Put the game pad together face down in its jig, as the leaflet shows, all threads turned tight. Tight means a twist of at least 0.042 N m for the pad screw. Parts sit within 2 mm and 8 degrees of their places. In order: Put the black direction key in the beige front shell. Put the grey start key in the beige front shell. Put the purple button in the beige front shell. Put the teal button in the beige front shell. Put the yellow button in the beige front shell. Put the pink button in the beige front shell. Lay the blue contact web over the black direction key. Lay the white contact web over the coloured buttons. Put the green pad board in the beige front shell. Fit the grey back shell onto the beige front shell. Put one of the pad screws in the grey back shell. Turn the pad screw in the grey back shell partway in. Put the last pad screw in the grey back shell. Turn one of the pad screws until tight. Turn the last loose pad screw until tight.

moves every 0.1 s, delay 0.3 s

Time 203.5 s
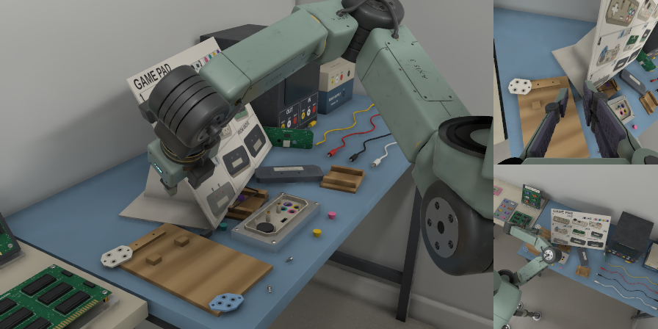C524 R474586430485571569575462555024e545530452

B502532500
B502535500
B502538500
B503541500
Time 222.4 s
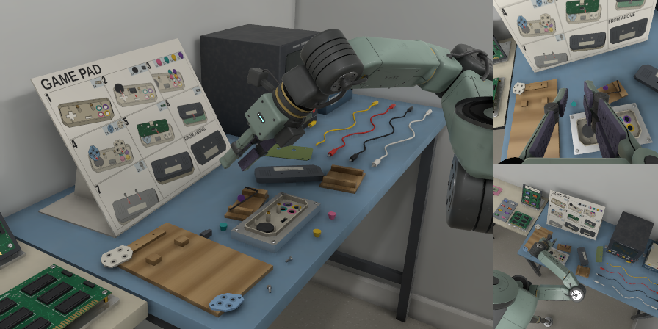C524 R498585455445575537567513573026e603559487

B500492500
B500496500
hold
hold
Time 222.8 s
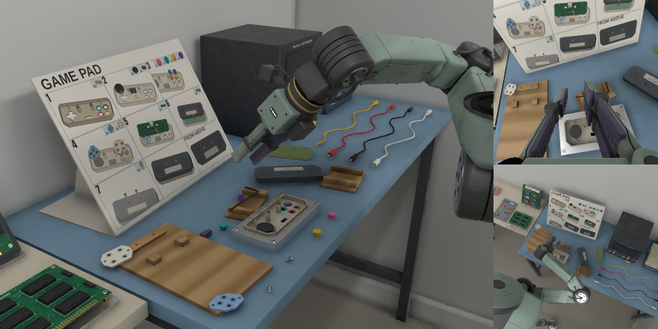C524 R502585460445575537567513573026e606559491

R499500500501499500496
R497502500503491498500
R495504500506482496500
R493506500508475495500
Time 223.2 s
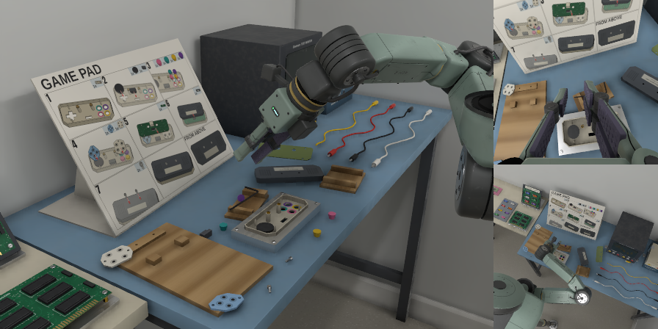C524 R502585460445575537567513573026e606559491

R492507499510472495500
R493508499510471495500
R494509498511470494500
R495510497511470495500
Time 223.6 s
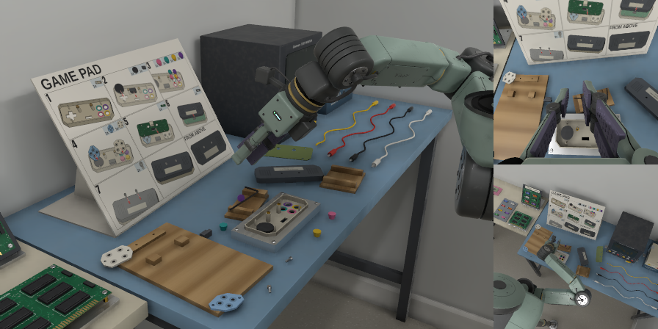C524 R500587460440575528545503589022e610564491

R496510496511470496500
R498511496511470498500
R500512495512470500500
R501513494512470502500
